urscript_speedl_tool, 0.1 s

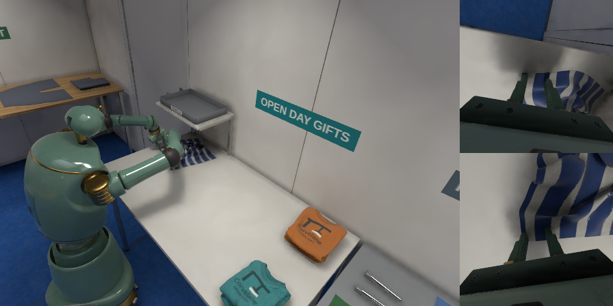R -279 983 1272, 0 100 0, 82 1 57, 35. L -397 976 1480, 22 96 18, 72 -29 63, 34. Base. Camera 997, 3 56 83, 100 -5 0

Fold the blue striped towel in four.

speedl(in_tool([0.000, 0.000, 0.000, 0.00, 0.00, 0.00]), a=5) # right
rq_move(176) # right
speedl(in_tool([0.002, -0.056, -0.006, 0.35, 0.03, 0.00]), a=5) # left
rq_move(175) # left
set_base([0.000, 0.000, 0.00])
